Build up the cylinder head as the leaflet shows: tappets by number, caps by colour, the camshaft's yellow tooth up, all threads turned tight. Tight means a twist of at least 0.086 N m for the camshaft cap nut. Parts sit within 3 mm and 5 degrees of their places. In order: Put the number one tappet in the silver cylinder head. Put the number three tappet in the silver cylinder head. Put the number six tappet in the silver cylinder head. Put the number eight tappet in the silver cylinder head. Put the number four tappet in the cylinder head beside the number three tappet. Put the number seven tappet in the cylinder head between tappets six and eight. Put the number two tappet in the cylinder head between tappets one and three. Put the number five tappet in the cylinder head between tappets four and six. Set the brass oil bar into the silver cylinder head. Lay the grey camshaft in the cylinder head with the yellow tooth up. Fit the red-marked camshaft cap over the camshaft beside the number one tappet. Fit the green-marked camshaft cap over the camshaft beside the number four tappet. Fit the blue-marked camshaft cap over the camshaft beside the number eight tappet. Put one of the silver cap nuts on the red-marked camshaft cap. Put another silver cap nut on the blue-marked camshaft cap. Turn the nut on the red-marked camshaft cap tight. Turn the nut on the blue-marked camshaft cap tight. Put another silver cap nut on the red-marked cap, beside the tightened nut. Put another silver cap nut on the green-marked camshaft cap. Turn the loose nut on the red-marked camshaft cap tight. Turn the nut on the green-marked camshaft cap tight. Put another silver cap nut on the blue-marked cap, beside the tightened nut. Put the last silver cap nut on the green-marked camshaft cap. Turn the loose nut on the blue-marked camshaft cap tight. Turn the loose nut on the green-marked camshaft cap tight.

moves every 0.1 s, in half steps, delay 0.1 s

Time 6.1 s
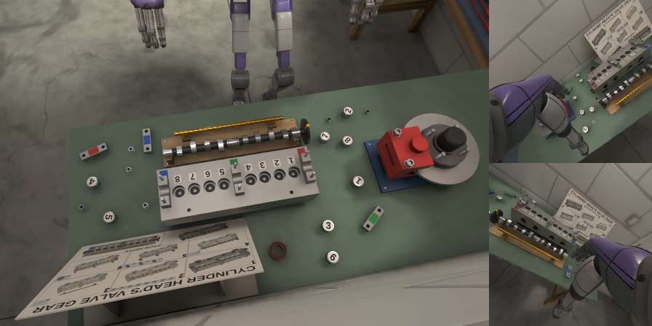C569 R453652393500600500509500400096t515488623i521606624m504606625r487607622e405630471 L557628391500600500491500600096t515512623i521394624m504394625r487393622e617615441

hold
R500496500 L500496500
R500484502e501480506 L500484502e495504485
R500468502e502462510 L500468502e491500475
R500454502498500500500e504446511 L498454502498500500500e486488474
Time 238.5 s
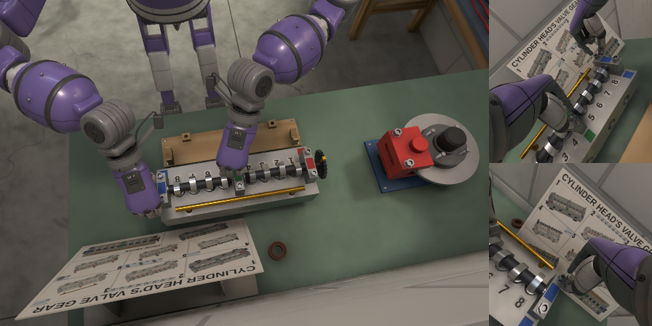C569 R457679291500600501534500406010t513529624i515563625m507543574r490540566e384629353 L496679314500600500525500597010t518471625i515437625m506457574r490460566e551634395

R514502536t505505499 L537502521t491495499
R481500526t501502500 L501500535
R455502509 L468502531t500499499
R446500487 L450500516t501500500
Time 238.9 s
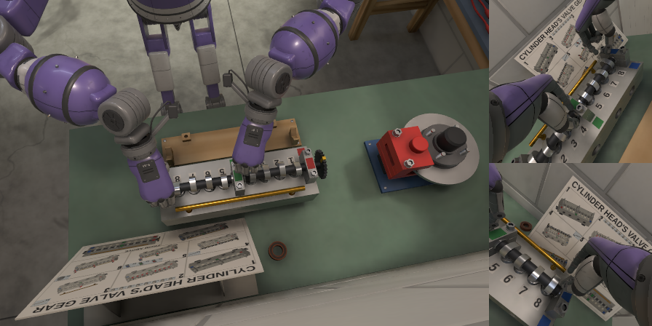C569 R461679298500600500534500406009t516530624i515564625m507543574r490540566e383629353 L503679317500600500525500597008t514470624i515436625m506457574r490460566e556633400

R459502468 L448500496
R477504460i499493499 L463502479i501507499
R517498472 L497500466
R547500490i500499500 L534500466i500501500
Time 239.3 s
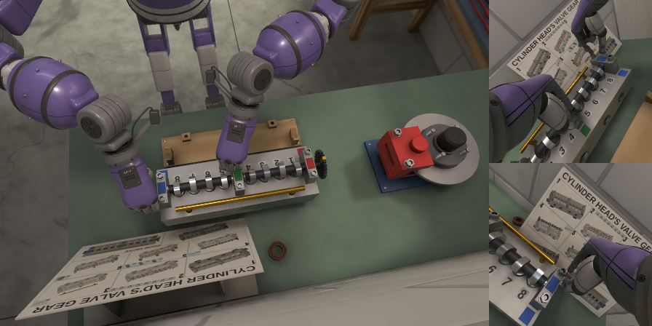C569 R453679293500600500534500406009t515530625i515564625m507543574r490540566e379629354 L494679317500600500525500597009t515470624i515436625m506457574r490460566e552634396

R554500513 L552500483
R541500532e517494494 L554500505
R516500536t505505499 L537502521t491495499e526494527
R481500528t502502499 L503502534e519492521
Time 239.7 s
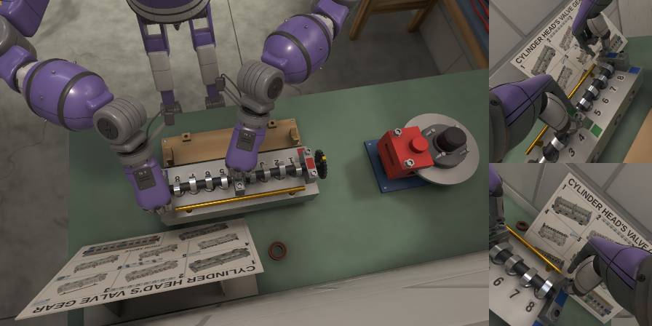C569 R461679295500600500534500406010t514528625i515563625m507543574r490540566e386629353 L501679314500600500525500597011t517473625i515437625m506457574r490460566e553634398

R455498509 L468498531t500499500
R446502487t500499500 L449500519
R459504468 L448500496i500501500
R475504460i499494499 L461502478i501507499
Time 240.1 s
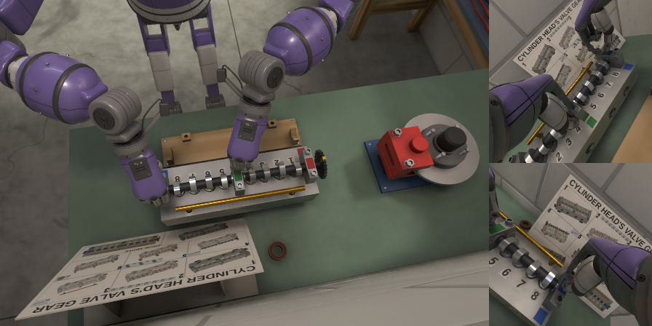C569 R457679297501600500535499406011t516530624i516569626m507543574r490540566e380629354 L499679319500600499524501597011t515470625i514430626m506457574r490460566e555633399

R515498474 L497498466
R547498490 L532500467i500501500
R553500511 L552500483
R541500532 L554500503
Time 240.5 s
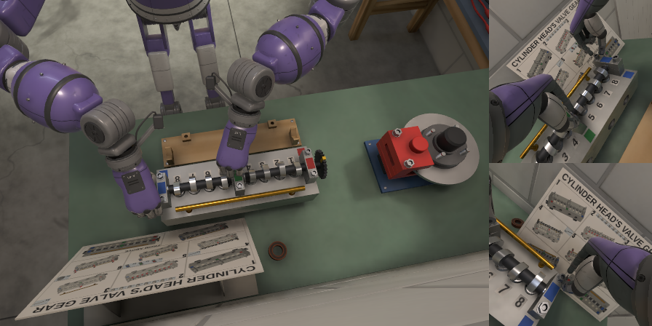C569 R457679291500600500534500406010t514528624i515563625m507543574r490540566e383629353 L496679314500600500525500597010t518471625i515437626m506457574r490460566e551634395

R514502536t504505500 L539502520t491496499
R481502528t501502500 L501502535t496497499
R455500507 L468500531t499499500
R446500487e461492508 L449500519e489496486
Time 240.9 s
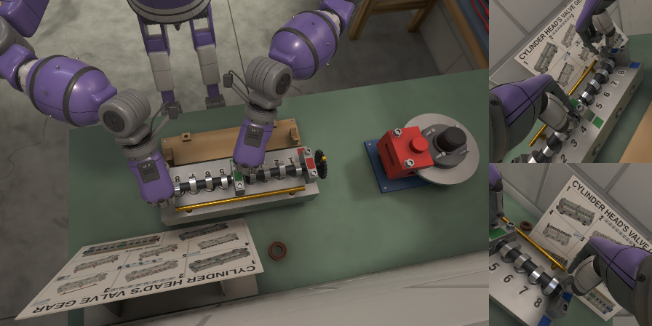C569 R461680298500600500534500406008t515530624i515563625m507543574r490540566e383630353 L503680317500600500525500597009t514470625i515436626m506457574r490460566e556634400

R459502468i499499500 L450502496t501500500
R473502457 L463502477
R515498472 L495498466i500503499
R547500490 L532500467
